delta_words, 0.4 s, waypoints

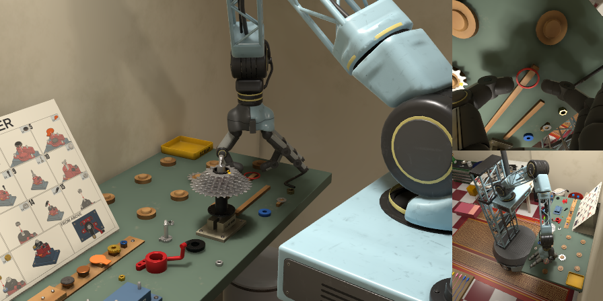R 63 594 1393, 3 100 0, 100 -3 4, 41, tips 0 -33 158, 30 125 157, 0 31 160, -30 124 157. Camera 618, 0 36 93, 100 0 0

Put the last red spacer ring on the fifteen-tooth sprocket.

R down 11 tipaway 0 close 1t500502500i500500500m500500500r500500500
